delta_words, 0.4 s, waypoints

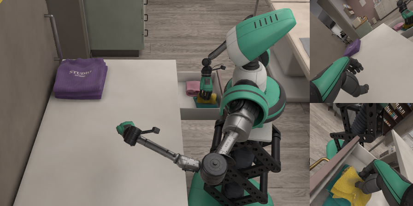R 335 1406 1621, -1 100 7, 2 7 -100, 8, tips 18 31 125, 22 54 127, 3 53 128, -12 47 122, -28 49 109. L -103 1163 1058, -6 98 20, 27 21 -94, 46, tips 15 -16 124, 21 -77 125, 4 -77 125, -13 -78 122, -27 -80 109. Base. Camera 2139, 1 67 74, 100 -1 0

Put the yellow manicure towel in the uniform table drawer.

R right 1 up 3 near 15 close 7t503547476i496472486m503482491r500500499l500500500 L right 0 close 1t500500500i500499500m500499500r500500500l500500500 B500500500
